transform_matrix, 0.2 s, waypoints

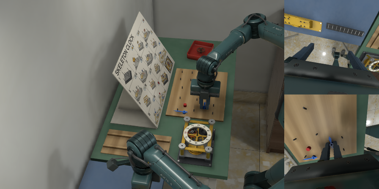R 403 -221 24, 0 -1 -100, -100 -2 0, 12. L 515 307 173, 0 0 -100, 0 -100 0, 110. Base. Camera 323 913 1139, 21 -70 -68, -97 -22 -7
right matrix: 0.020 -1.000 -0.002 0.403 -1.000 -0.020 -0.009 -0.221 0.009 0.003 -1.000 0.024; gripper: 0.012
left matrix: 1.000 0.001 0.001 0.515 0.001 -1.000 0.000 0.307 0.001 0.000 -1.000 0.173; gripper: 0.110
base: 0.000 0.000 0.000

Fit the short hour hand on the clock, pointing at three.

right matrix: 0.019 -1.000 -0.001 0.403 -1.000 -0.019 -0.008 -0.221 0.008 0.002 -1.000 0.024; gripper: 0.000
